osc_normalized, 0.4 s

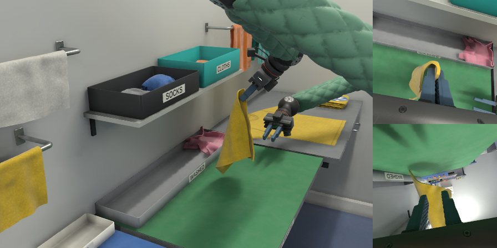R 597 -221 117, 9 93 -35, -100 9 -1, 24. L 631 -14 329, 65 0 -76, 1 -100 0, 3. Base. Camera 206 1148 684, 46 -82 -34, -88 -48 -1

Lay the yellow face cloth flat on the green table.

[-0.031, 0.050, 0.006, 0.018, -0.002, -0.091, 0.56, 0.003, 0.036, 0.013, -0.003, 0.003, 0.304, 0.94, 0.000, 0.000, 0.000]
